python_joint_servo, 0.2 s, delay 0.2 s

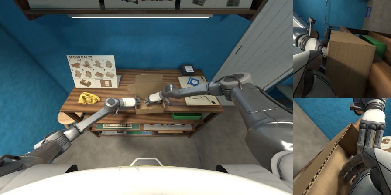R joints 66 39 -108 76 -34 16 82, 596 -51 839, 21 4 -98, -6 100 3, 70, tips 12 8 133, 25 94 135, 7 94 135, -11 94 131. L joints 20 35 -44 80 -69 26 50, 611 88 860, 69 -27 -67, 16 96 -22, 15, tips 16 -32 134, 24 -67 136, 7 -60 136, -12 -61 131. Torso joints 852. Base. Head 0 52. Camera 129 -1 1544, 61 0 -79, 0 -100 0
right.servo_j([1.150, 0.679, -1.879, 1.330, -0.595, 0.274, 1.425])
right.gripper.move(0.070)
right.move_thumb(0.012, 0.008, 0.133)
right.move_index(0.025, 0.094, 0.135)
right.move_middle(0.007, 0.094, 0.135)
right.move_ring(-0.011, 0.094, 0.131)
left.servo_j([0.349, 0.612, -0.768, 1.388, -1.201, 0.446, 0.870])
left.gripper.move(0.015)
left.move_thumb(0.016, -0.032, 0.134)
left.move_index(0.024, -0.067, 0.136)
left.move_middle(0.007, -0.060, 0.136)
left.move_ring(-0.012, -0.061, 0.131)
torso.move(0.852)
base.move(0.000, 0.000, 0.000)
head.move(0.001, 0.912)

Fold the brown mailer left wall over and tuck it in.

right.servo_j([1.162, 0.663, -1.905, 1.319, -0.601, 0.264, 1.441])
right.gripper.move(0.073)
right.move_thumb(0.011, 0.008, 0.133)
right.move_index(0.027, 0.099, 0.136)
right.move_ring(-0.011, 0.095, 0.131)
left.servo_j([0.341, 0.591, -0.757, 1.358, -1.187, 0.458, 0.832])
left.gripper.move(0.000)
left.move_thumb(0.017, -0.047, 0.130)
left.move_index(0.023, -0.058, 0.133)
left.move_middle(0.006, -0.058, 0.134)
left.move_ring(-0.011, -0.060, 0.131)
base.move(0.000, 0.000, 0.001)
